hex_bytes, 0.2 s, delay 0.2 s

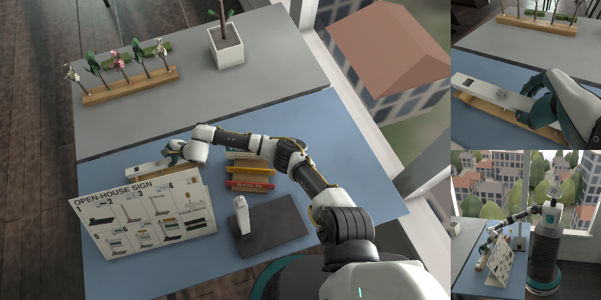R -324 1057 520, -50 84 -21, -31 6 95, 25, tips 16 25 124, 23 65 125, 6 65 125, -10 40 61, -21 40 56. Base. Camera 1891, -8 88 46, 100 9 0

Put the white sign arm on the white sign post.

89B80A6ED800800800E527F37DD81380180680E80480D8128018077F17F98007E7800800800
